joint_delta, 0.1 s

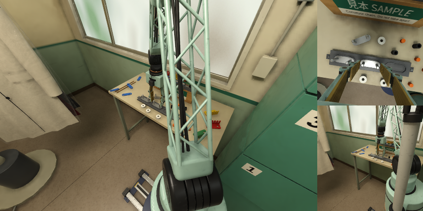R joints 42 29 126 0 25 47, 473 -401 65, 1 -1 -100, -100 -2 -1, 82. Torso joints 80. Base. Camera 31 145 665, 45 -58 -68, -79 -61 0

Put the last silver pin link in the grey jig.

R505484472501544444506 B500500500
